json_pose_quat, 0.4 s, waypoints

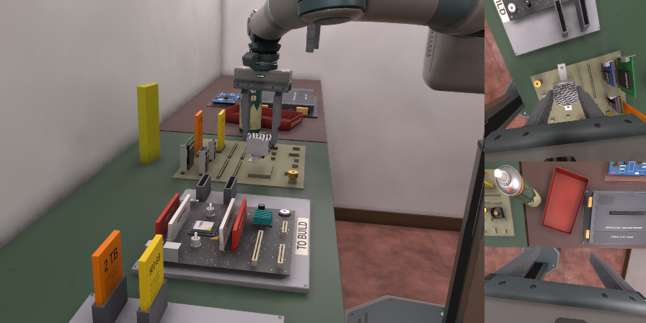R 475 -297 270, 0 0 -100, 0 -100 0, 128. L 509 288 100, 0 0 -100, 100 0 0, 58. Base. Camera 265 1342 411, 25 -91 -33, -96 -27 3
{"right": {"position": [0.475, -0.297, 0.270], "rotation": [0.000, -1.000, 0.000, 0.001], "gripper": 0.128}, "left": {"position": [0.509, 0.288, 0.100], "rotation": [0.001, 0.706, 0.708, 0.000], "gripper": 0.058}, "base": [0.000, 0.000, 0.000]}

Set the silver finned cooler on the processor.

{"right": {"position": [0.475, -0.296, 0.270]}, "left": {"position": [0.516, 0.438, 0.116], "rotation": [0.002, 0.685, 0.728, 0.000], "gripper": 0.052}}
